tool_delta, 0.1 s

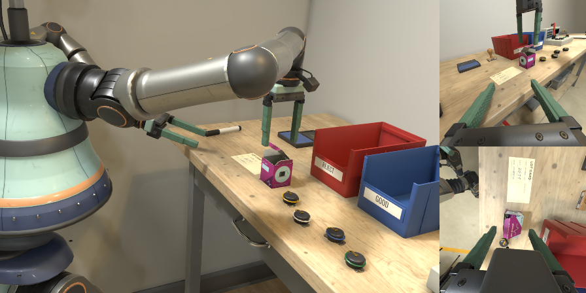R 166 363 988, 1 100 0, 89 -1 46, 72. L -35 416 1102, 95 26 -19, -20 0 -98, 80. Camera 480, 2 37 93, 100 -6 0

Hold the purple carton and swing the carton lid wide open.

R501500532500500502497 L500500500
